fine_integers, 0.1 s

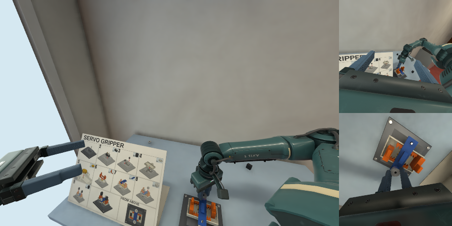R 302 -304 888, 0 0 -100, 6 100 0, 24. L 400 49 1164, 9 -99 -7, -99 -9 12, 110. Base. Camera 111 -44 1362, 81 -44 -39, -48 -88 0
30184,-30372,88836,-880,-31403,26,2369,39988,4908,116417,13780,-11207,11507,11000,0,0,0

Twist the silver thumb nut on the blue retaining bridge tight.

30185,-30372,88836,-8317,-30290,25,1270,39981,4917,116414,13778,-11204,11509,11000,-3,-1,2
